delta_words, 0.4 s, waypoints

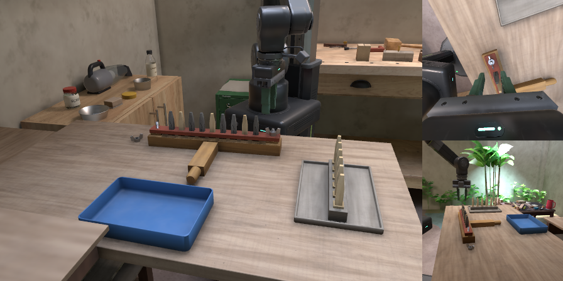R 145 333 939, -1 100 0, -48 0 -88, 36. Base. Camera 469, -2 41 91, 100 4 0

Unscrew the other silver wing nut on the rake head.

R right 15 down 5 near 5 cw 8 B500500500
